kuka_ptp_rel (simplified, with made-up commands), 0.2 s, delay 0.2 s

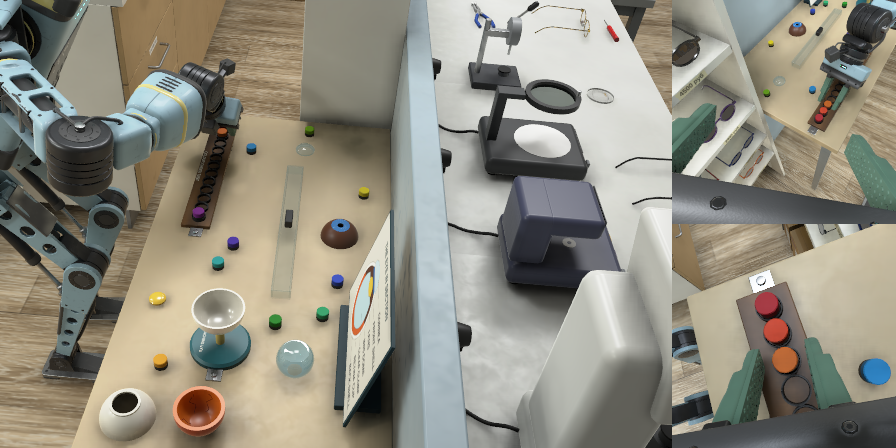R joints 115 53 -95 122 -88 51 -14, 447 -112 894, 10 55 -83, 98 -18 0, 36. L joints 106 46 -26 131 -85 88 7, 411 140 1201, 46 -67 -58, -89 -38 -27, 110. Torso joints 387. Base. Camera 636 -1373 1781, 4 74 -67, 100 1 7

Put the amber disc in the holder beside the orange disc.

R: PTP_REL {A1 1.42, A2 0.69, A3 0.82, A4 0.84, A5 0.81, A6 1.46, A7 2.08}
R: GRIP(35.5)
